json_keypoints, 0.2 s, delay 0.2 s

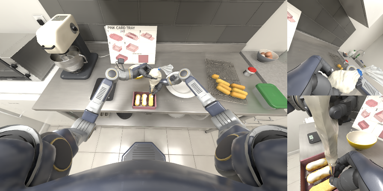R 480 -61 69, -45 46 -76, 71 71 0, 2, tips 15 38 125, 24 55 125, 6 55 125, -10 40 65, -21 39 59. L 491 -71 238, -36 -91 -19, -93 37 -4, 6, tips 14 -25 125, 23 -45 124, 6 -47 125, -10 -42 60, -22 -41 54. Base. Head 0 58. Camera 103 0 639, 53 0 -85, 0 -100 0
{"right": {"points": [534.7, -115.5, 161.0, 472.3, -68.5, 69.2, 487.9, -53.0, 69.2], "thumb": [14.7, 38.1, 124.7], "index": [24.1, 55.3, 125.1], "middle": [5.8, 54.9, 125.0], "ring": [-9.8, 40.3, 65.2], "little": [-21.0, 39.1, 58.9]}, "left": {"points": [534.1, 38.9, 260.4, 478.6, -65.8, 237.5, 502.8, -75.6, 238.5], "thumb": [13.7, -25.0, 125.0], "index": [23.1, -45.3, 124.0], "middle": [6.0, -46.9, 125.3], "ring": [-10.0, -41.8, 59.7], "little": [-21.7, -40.6, 53.9]}, "base": [0.0, 0.0, 0.000], "head": [0.000, 1.013]}

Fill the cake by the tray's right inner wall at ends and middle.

{"right": {"points": [524.9, -114.6, 186.7, 463.1, -67.2, 94.9, 477.8, -52.5, 94.9], "thumb": [14.7, 38.5, 124.6], "index": [23.9, 55.2, 124.5], "middle": [5.8, 54.7, 124.9], "ring": [-9.8, 40.3, 65.3], "little": [-20.6, 39.1, 58.9]}, "left": {"points": [523.4, 40.1, 285.5, 470.6, -65.8, 262.8, 489.3, -73.3, 263.5], "thumb": [15.8, -33.7, 123.7], "index": [22.7, -43.6, 123.6], "middle": [6.2, -43.5, 124.2], "ring": [-10.1, -41.7, 59.1], "little": [-20.7, -40.6, 54.9]}}
